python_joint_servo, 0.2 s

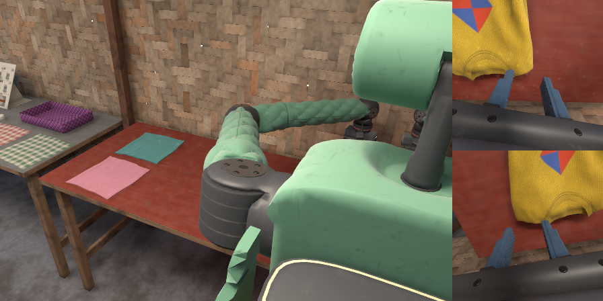R joints 84 24 -91 72 -94 85 -134, 945 -82 971, -2 0 -100, -4 100 0, 42. L joints 79 27 -84 75 80 -88 36, 939 117 961, -1 0 -100, 19 98 0, 42. Torso joints 738. Base. Camera -332 58 1644, 78 39 -49, 45 -89 0
right.servo_j([1.472, 0.422, -1.591, 1.262, -1.634, 1.487, -2.335])
right.gripper.move(0.042)
left.servo_j([1.387, 0.477, -1.469, 1.307, 1.403, -1.540, 0.631])
left.gripper.move(0.042)
torso.move(0.738)
base.move(0.000, 0.000, 0.000)

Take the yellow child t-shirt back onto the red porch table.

right.servo_j([1.444, 0.400, -1.605, 1.210, -1.663, 1.444, -2.363])
left.servo_j([1.368, 0.445, -1.489, 1.249, 1.388, -1.498, 0.697])
torso.move(0.739)
